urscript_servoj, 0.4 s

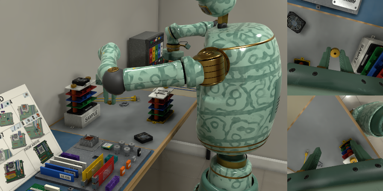R joints 102 73 -91 132 128 -111 34, 368 -296 174, -1 1 -100, -88 48 1, 79. L joints 88 25 -79 91 120 -119 14, 520 103 141, 1 0 -100, 100 -2 1, 24. Torso joints 292. Base. Camera -159 1404 698, 35 -87 -34, -93 -38 1
servoj([1.7850, 1.2673, -1.5873, 2.3068, 2.2394, -1.9295, 0.5955]) # right
rq_move(71) # right
servoj([1.5440, 0.4393, -1.3790, 1.5903, 2.0953, -2.0749, 0.2374]) # left
rq_move(199) # left
set_torso([0.292])
set_base([0.000, 0.000, 0.0000])

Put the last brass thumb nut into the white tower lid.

servoj([1.7849, 1.2682, -1.5870, 2.3074, 2.2389, -1.9289, 0.5949]) # right
servoj([1.6424, 0.2828, -1.4667, 1.6977, 2.1721, -2.0433, 0.5115]) # left
rq_move(210) # left
set_base([0.000, 0.000, -0.0001])
